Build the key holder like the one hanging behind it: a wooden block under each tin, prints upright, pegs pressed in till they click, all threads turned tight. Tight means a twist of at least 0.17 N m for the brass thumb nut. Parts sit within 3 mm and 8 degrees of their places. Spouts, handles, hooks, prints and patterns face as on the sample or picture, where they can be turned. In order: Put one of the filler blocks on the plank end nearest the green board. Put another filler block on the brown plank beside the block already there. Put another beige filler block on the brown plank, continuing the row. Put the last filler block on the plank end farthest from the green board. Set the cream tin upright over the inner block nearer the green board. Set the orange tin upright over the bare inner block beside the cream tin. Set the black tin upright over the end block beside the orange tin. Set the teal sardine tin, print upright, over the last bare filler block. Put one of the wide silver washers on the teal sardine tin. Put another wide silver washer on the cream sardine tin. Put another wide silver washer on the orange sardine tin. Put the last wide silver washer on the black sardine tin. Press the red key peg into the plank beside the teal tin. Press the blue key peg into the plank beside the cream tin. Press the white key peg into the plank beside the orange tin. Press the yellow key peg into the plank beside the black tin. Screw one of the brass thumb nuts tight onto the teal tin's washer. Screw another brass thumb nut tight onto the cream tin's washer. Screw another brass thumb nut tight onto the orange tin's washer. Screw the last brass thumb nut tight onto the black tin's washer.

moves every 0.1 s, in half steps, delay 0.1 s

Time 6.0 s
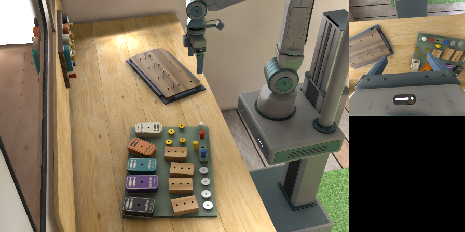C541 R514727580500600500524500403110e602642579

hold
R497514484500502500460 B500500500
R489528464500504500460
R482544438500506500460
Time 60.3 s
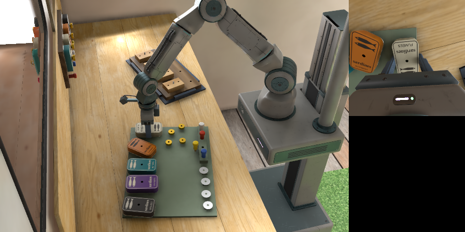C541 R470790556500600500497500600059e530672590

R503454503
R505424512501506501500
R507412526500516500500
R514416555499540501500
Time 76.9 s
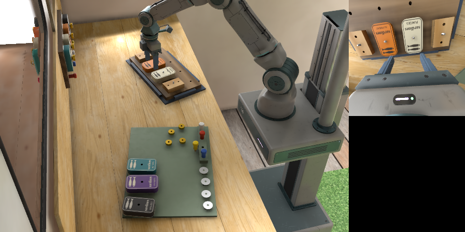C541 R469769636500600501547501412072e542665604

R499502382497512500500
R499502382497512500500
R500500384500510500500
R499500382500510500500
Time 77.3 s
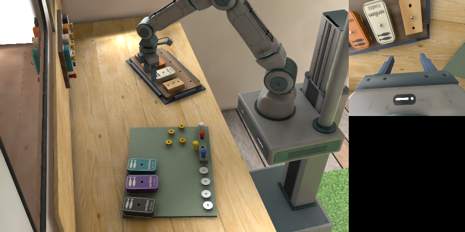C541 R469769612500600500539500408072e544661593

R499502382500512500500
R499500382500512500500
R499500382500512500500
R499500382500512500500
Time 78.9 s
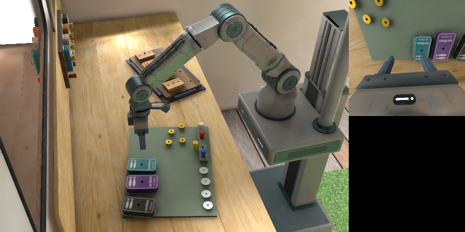C541 R466769516500600501505501400072e540668549

R500502384499512501500
R499500382499510501500
R499500382500510500500
R499500385500510500500
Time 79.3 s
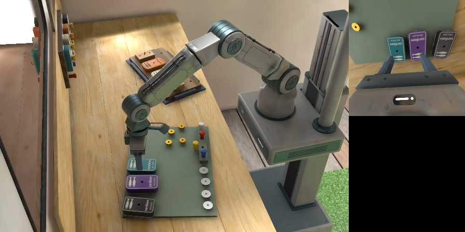C541 R466769491500600500497500400072e538676536

R500502387499510501500
R500506392499508501500
R501512402499508501500
R501520429
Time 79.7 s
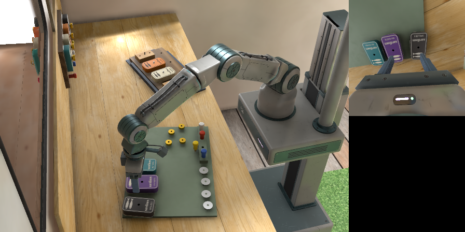C541 R465770469500600500491500400072e535691524

R503524459
R502518485
R504508496
R504500502500500500500
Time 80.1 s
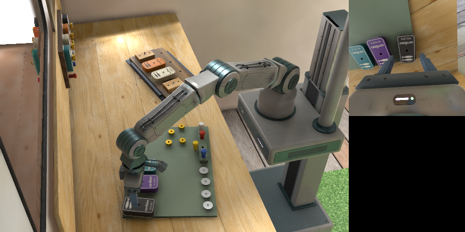C541 R465773463500600500490500401072e534697520

hold
hold
hold
hold
hold
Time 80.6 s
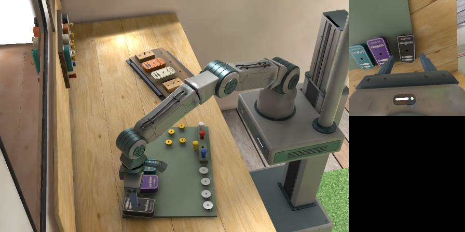C541 R465773463500600500490500401072e534697520

hold
hold
R504500504
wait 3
R506524503
R507550502500502500500
R507570502
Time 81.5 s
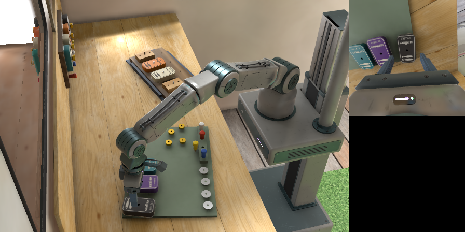C541 R465776463500600500490500401072e534698520

R504572502
R503558503
R503542503
R504522502
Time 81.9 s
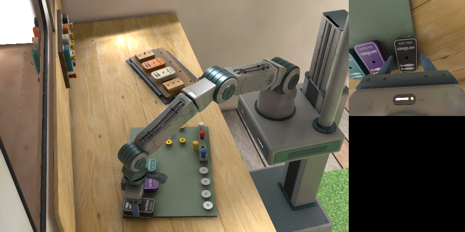C541 R465788463500600500489500401072e532703519

hold
hold
R506500503499500501484
hold
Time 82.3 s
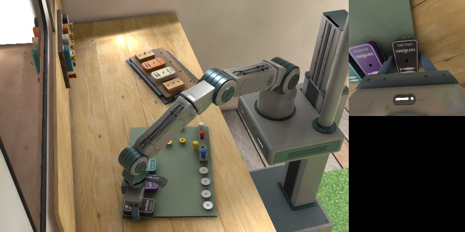C541 R465790463500600500489500401072e532703518

R503498503500500500500
hold
R503500503
R506502503500500500495
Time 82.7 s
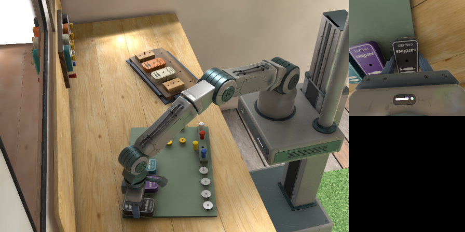C541 R465790463500600500489500401059e532704519

hold
hold
hold
R504476502500500500508
R504452504
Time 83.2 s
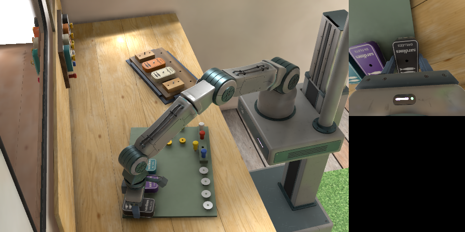C541 R466789463500600500489500401059e532703519

R503422516
R504410534
R504418564500496500500
R504440591500494500500
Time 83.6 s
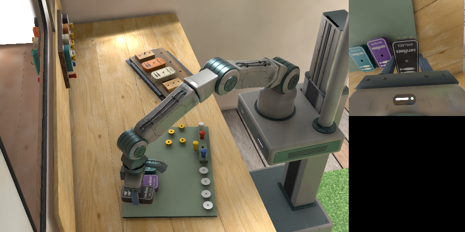C541 R465773469500600500490500401059e535691524

R503466611500492500500
R503484616500492500500
R504496618500490500500
R501500618500490500500
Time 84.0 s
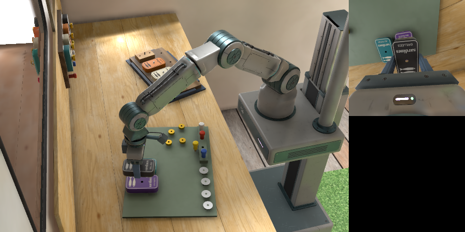C541 R465768492500600500496500400059e538676537

R501500618500490500500
R503502619500492500500
R503500619500490500500
R503500619501490499500
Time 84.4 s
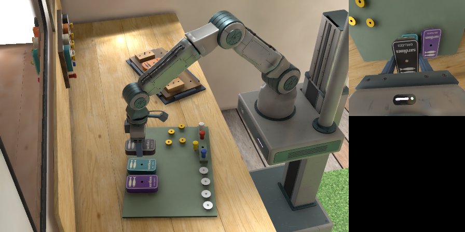C541 R465768516500600499503499400059e540668550

R501500618501490499500
R503502616500490500500
R503502619501490501500
R503500619501488501500
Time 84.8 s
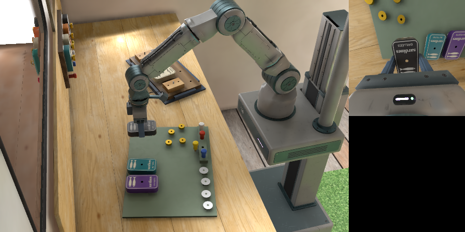C541 R465768540500600500510500401059e542663561

R501500618500488500500
R501500618500488500500
R503502619501490499500
R503502616501490499500
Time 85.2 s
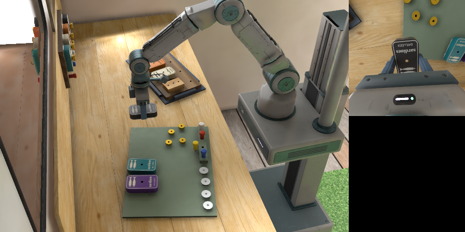C541 R464768564500600500518500402059e542661572

R503500616500488500500
R501500618500488500500
R501500618500488500500
R503502616500490500500
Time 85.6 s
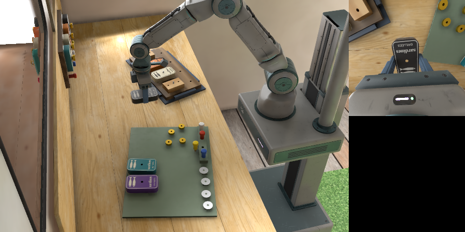C541 R464768588500600500527500404059e542661582

R504500618501490501500
R503500619501490501500
R501502618500488500500
R501502618500488500500
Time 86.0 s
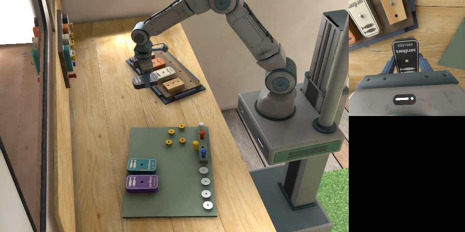C541 R464768612500600500534500406059e541663593

R503500616500490500500
R503500616501490501500
R501502618501490501500
R503502619500490500500
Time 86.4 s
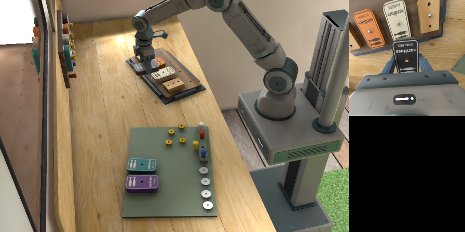C541 R464768636500600500541500409059e539668605

R503500619500492500500
R503500616500492500500
R503500616501492501500
R503502616501492501500
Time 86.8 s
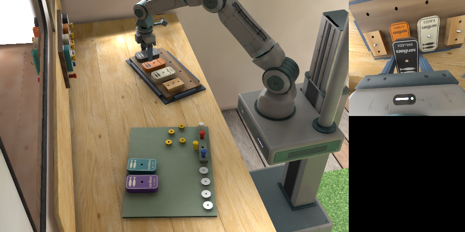C541 R464768660500600500547500412059e537676617

R503504611501492501500
R502508601500494500500
R502512574500496500500
R502516550
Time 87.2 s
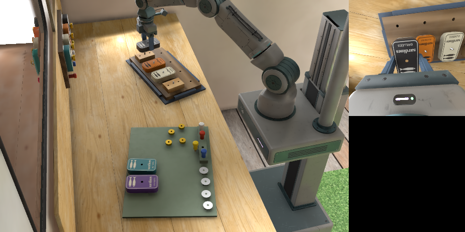C541 R463769681500600500550500414059e534688629

R502510523
hold
hold
hold
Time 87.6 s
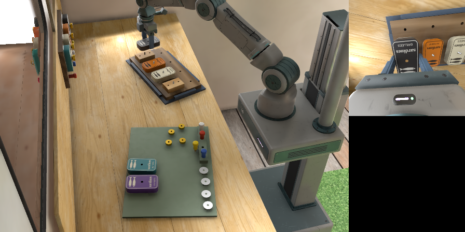C541 R463770684500600500551500414059e534691631

hold
hold
R504502499
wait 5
R503502497
hold
hold
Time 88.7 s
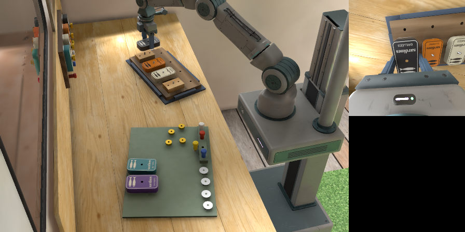C541 R463770683500600500551500414059e534690631

hold
R490514492500498500506
R479528486
R478542485
R485546489
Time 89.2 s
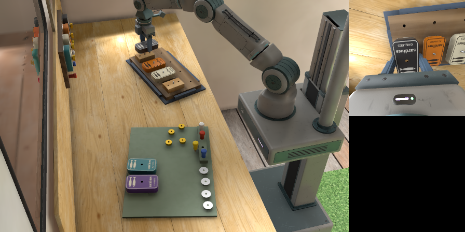C541 R460775681500600500551500414059e531694630

R495546494
R499540499
R503530500
R504522499
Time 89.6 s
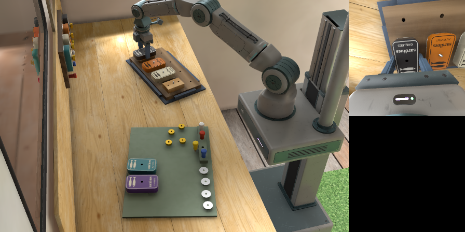C541 R459783681500600500551500414059e529698631

R504518499
R503516500
R503510500
hold
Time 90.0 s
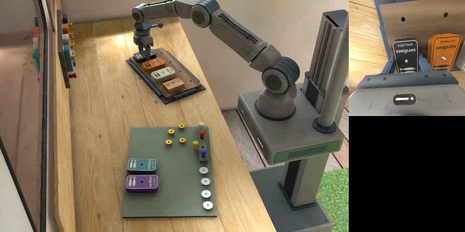C541 R459786681500600500551500414059e529699631

hold
R504502499500500500513
hold
hold
hold
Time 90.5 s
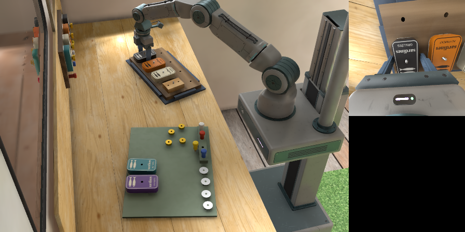C541 R459786681500600500551500414072e529699631

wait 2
R503480500
R503456497
R504432483
R505428461
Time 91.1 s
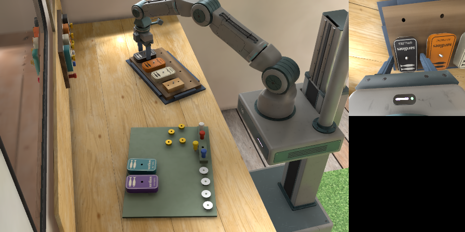C541 R459778680500600500551500414072e530695630

R503440429500504500500
R503462402500506500497
R503482387500508500500
R504492383500510500500
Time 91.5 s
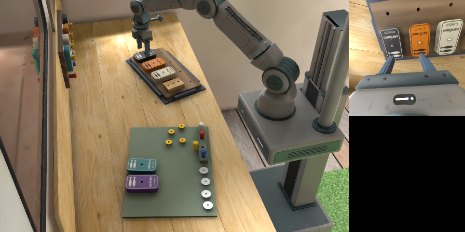C541 R459769662500600501548501412069e533680619

R504498383499512499500
R503500384499512499500
R503502384499510501500
R503502384499510501497
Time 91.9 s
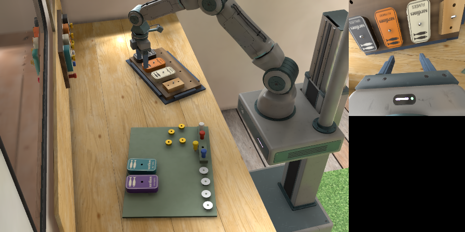C541 R459769638500600500541500409069e535671606

R504500383500512500500
R502502383500514500500
R502502383500512500500
R504500383499512499500
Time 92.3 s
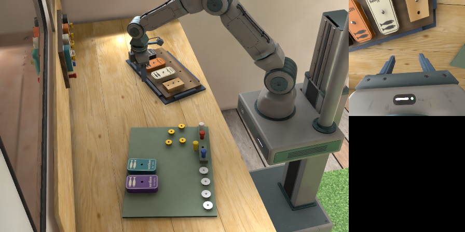C541 R459769614500600500533501405066e537666594

R503500384499512499500
R503502384500514500500
R503502384500514500500
R504500383499514501500
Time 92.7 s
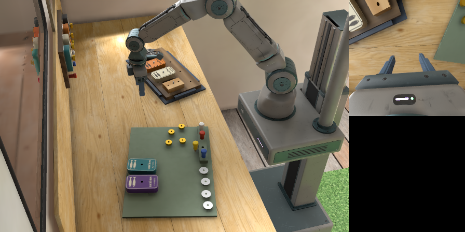C541 R460769590500600501523500403066e538664583

R503500384499512501500
R503500384500512500500
R503502384500512500500
R503502384500512500500
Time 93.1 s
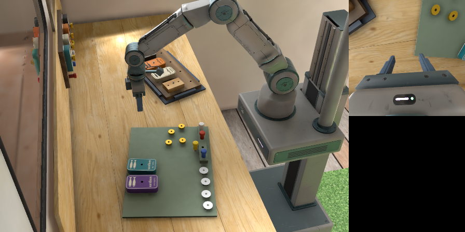C541 R460769566500600500515501401066e539663572

R503500384500512500500
R502500383500512500500
R502500383499512501500
R503500384499512501500
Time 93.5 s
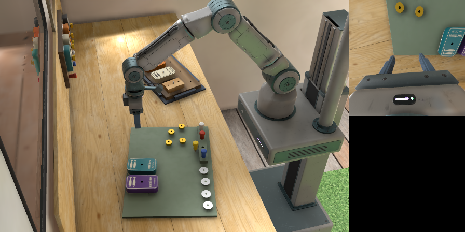C541 R460769542500600501506501400066e538665561

R504502386497510500500
R504502386500510500500
R502506393500508500500
R502512401500508500500
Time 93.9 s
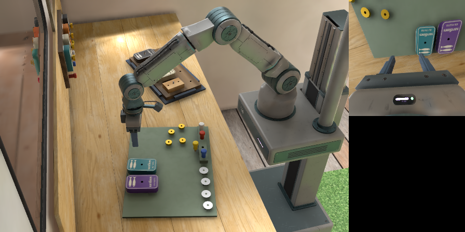C541 R461769518500600500499500400066e537670549

R501520429
R502524458
R504516483
hold
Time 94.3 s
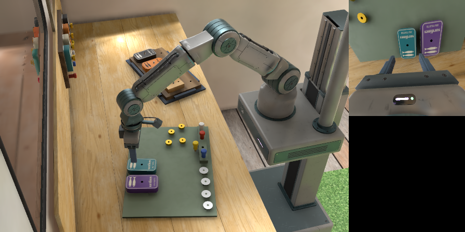C541 R461773508500600500497500400066e535675543

hold
R501500501
hold
hold
hold
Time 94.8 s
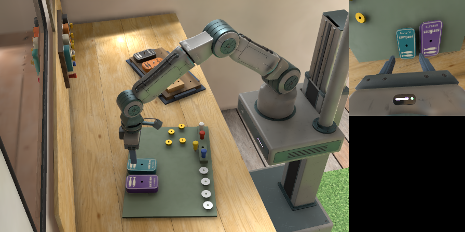C541 R460773508500600500497500400066e535675543

hold
hold
R503500503
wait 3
R518510499
R531522499
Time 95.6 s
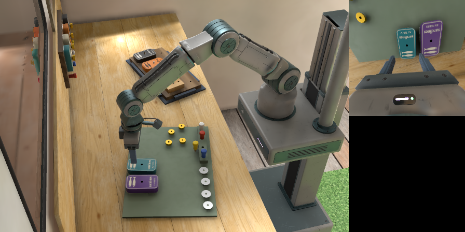C541 R461774508500600500497500400066e536675544

R530538497
R518552499
R508562500
R506558500
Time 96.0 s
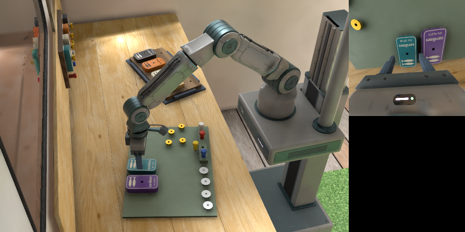C541 R465783508500600500497500400066e535676542

R503546500
R501532501
R501516501
hold
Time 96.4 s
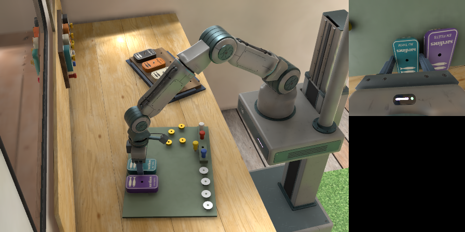C541 R465790508500600500497500400066e533679541

hold
R503500500499500501490
hold
hold
hold
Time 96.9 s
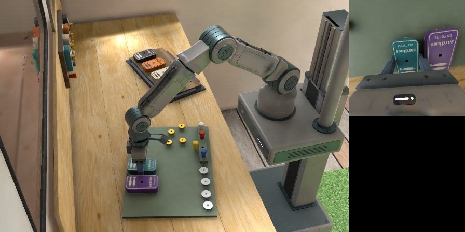C541 R465790507500600500497500400059e533679541

R503500500500500500495
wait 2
R503478503500500500508
R504454504
R506422513
R511410527500498500500
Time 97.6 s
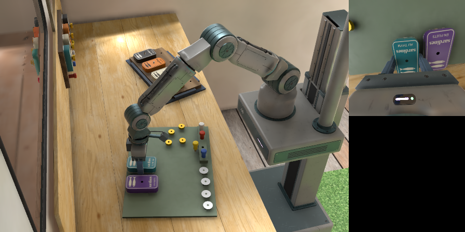C541 R466784508500600500497500400059e536675543

R518416556500494500500
R526438582501490499500
R530464602501486499500
R533482611500484500500
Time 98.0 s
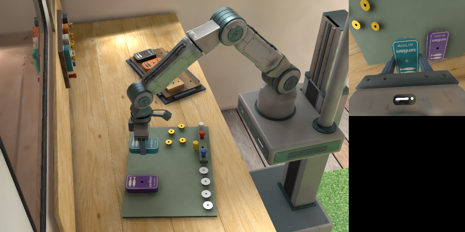C541 R469768520500600500502500400059e544664553

R534496612500484500500
R534500612500484500500
R534502612501484499500
R534500612501484499500
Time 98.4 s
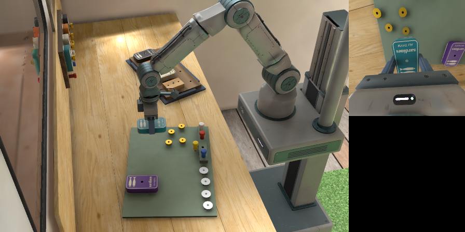C541 R475767543500600499513499401059e550657565

R534500612500482500500
R534502612500482500500
R533502613500482500500
R534502612500482500500
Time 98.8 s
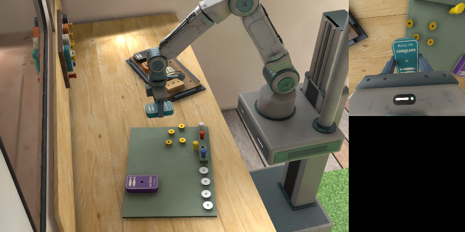C541 R482767566500600499526500403059e555653574

R534500612500482500500
R534500612501482501500
R534500612503482500500
R534502612501484499500
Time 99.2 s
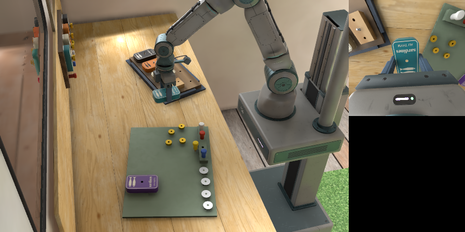C541 R488767589499600500538500407059e559651583

R534502612500484500500
R533502611500486500500
R532504606500486500500
R529506595500488500500
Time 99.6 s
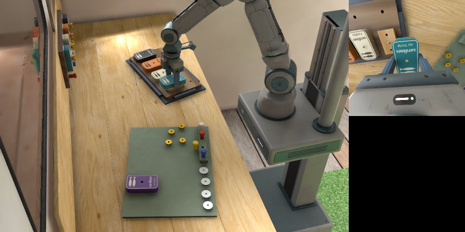C541 R494767612500600500548500412059e561651591

R523512573
R516514548
R507512523
R504506507500498500500
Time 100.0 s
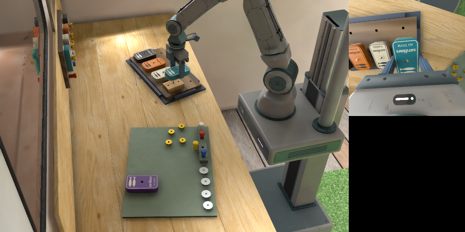C541 R498769625500600500551500414059e560652595

hold
hold
hold
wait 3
R490514495500502500506
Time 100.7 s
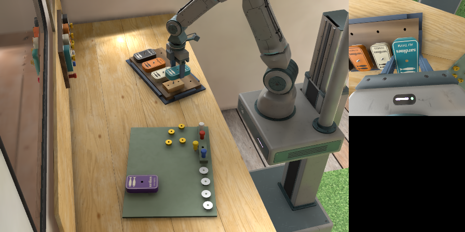C541 R498770625500600500552500415059e560652596

R479530489
R475544487
R482546489
R492544494
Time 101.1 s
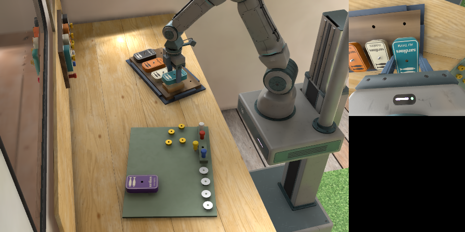C541 R494777623500600500551500414059e553655597

R499540499
R503532500
R503522500
R501518501
